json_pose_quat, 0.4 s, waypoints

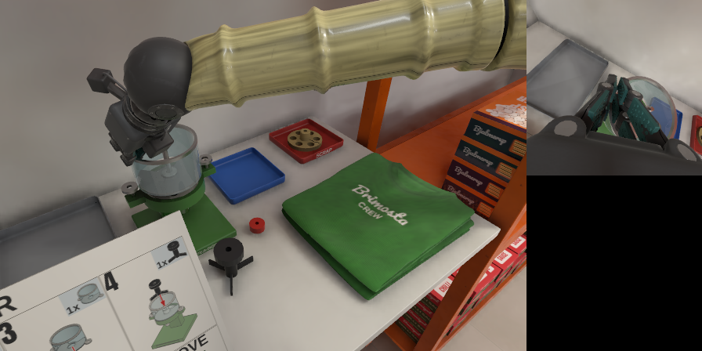R 837 118 244, 65 27 -71, 40 -92 2, 5. Base. Camera 314 109 558, 71 -32 -63, -43 -90 -2
{"arm": {"position": [0.837, 0.118, 0.244], "rotation": [0.070, -0.904, -0.191, -0.376], "gripper": 0.005}, "base": [0.000, 0.000, 0.000]}

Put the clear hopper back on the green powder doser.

{"arm": {"position": [0.836, 0.117, 0.228], "rotation": [0.067, -0.904, -0.192, -0.376], "gripper": 0.000}}
